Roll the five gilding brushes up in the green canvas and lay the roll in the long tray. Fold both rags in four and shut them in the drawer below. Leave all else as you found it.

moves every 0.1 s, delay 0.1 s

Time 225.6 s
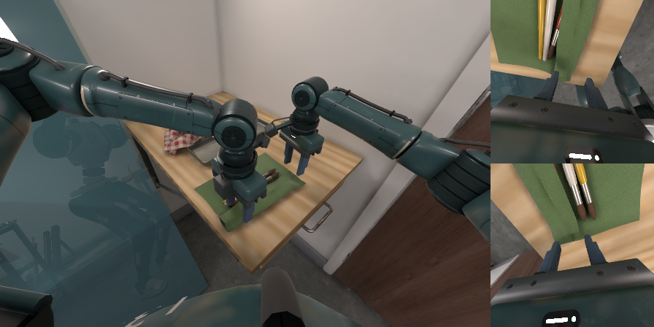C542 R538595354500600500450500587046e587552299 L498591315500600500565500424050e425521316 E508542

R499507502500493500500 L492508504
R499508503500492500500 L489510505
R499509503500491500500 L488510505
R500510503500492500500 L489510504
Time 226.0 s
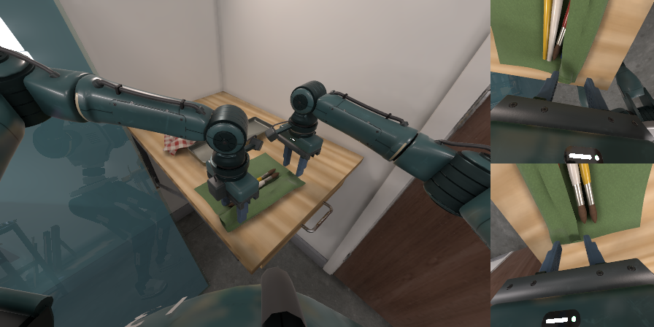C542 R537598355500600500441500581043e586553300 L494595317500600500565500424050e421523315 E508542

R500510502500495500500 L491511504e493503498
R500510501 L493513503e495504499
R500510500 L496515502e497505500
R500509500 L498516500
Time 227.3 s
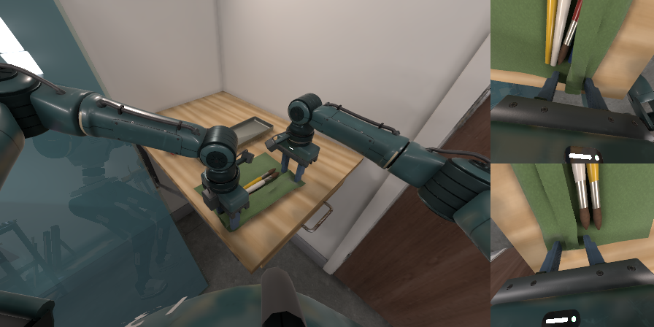C542 R537605356500600500438500578040e586555299 L491603318500600499565499424047e419527315 E508542

hold
hold
hold
R500500500500500500497 L500500500500500500497
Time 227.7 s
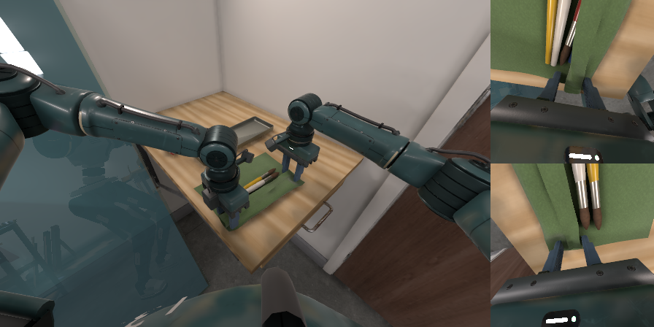C542 R537605356500600500438500578036e586555299 L491604318500600500565499424044e419527315 E508542

hold
R500500500500500500497 L500500500500501500497
hold
L500500500500500500497
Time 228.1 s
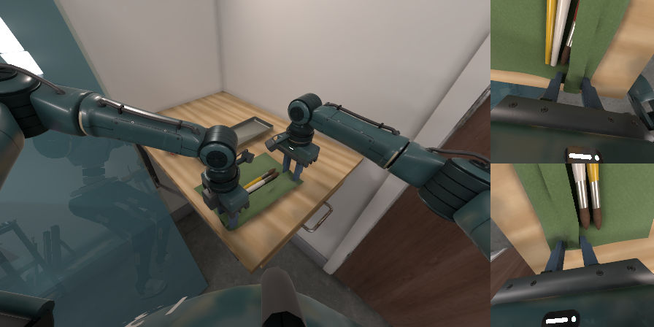C542 R537604356500600500438500578030e586555299 L491604318500600500564499423038e419527315 E508542

hold
R500500500500500500497 L500500500500500500497
hold
R500500500500500500497 L500500500500500500497
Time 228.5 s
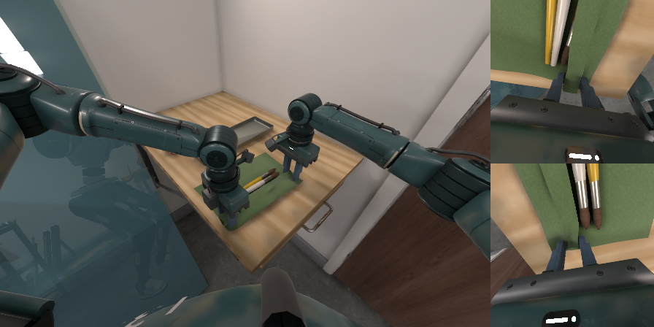C542 R537604356500600500438500578027e586555299 L491604318500600500564499424032e419527315 E508542

hold
L500500500500500500497
hold
hold
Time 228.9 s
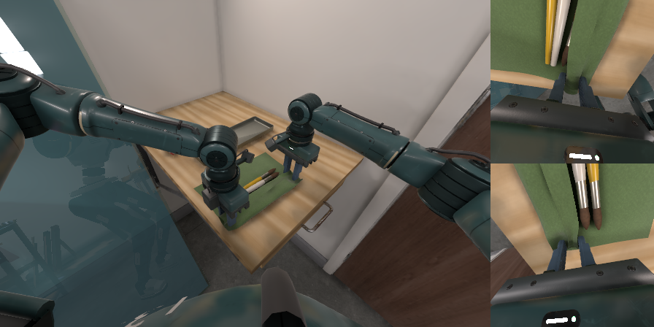C542 R537604356500600500438500578024e586555299 L491604318500600500565499424026e419527315 E508542

hold
R500500500500500500497 L500500500500500500497
hold
R500500500500500500497 L500500500500500500497
hold
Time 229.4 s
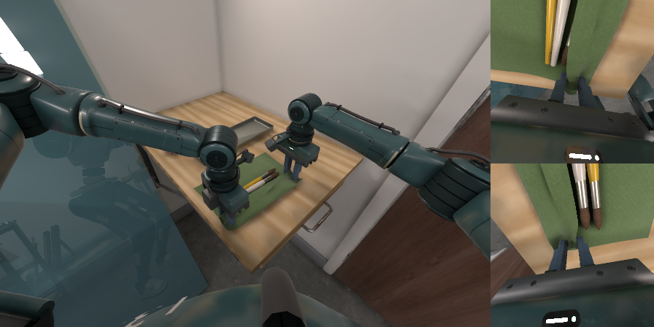C542 R537604356500600500438500578018e586555299 L491604318500600500565499424020e419527315 E508542

hold
hold
R499500500500500500497 L500500500500500500497
hold
R500501500500500500497 L500500500500500500497
